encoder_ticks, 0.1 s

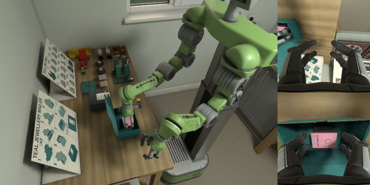R joints -25 0 70 29 41 -121 -21, 514 7 910, 0 0 -100, 3 100 0, 89, tips 18 -53 147, 18 52 147, -18 52 147, -18 -52 147. L joints 22 -28 84 70 75 -147 -47, 482 294 1050, 30 -14 -94, 5 99 -13, 39, tips 18 27 147, 18 -27 146, -18 -28 147, -18 27 146. Torso joints 761. Base. Camera 665 683 1893, -21 -66 -72, -96 27 4
1758,2048,2839,2375,2520,666,1805,89,18,-53,147,18,52,147,-18,52,147,-18,-52,147,2298,1735,3003,2848,2896,376,1518,39,18,27,147,18,-27,146,-18,-28,147,-18,27,146,761,0,0,2048

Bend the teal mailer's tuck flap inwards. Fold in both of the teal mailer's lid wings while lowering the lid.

1758,2049,2860,2367,2533,644,1818,89,18,-53,147,18,52,147,-18,52,147,-18,-53,147,2287,1765,3055,2734,2922,361,1613,35,18,24,147,18,-24,146,-18,-25,147,-18,24,146,761,0,0,2048
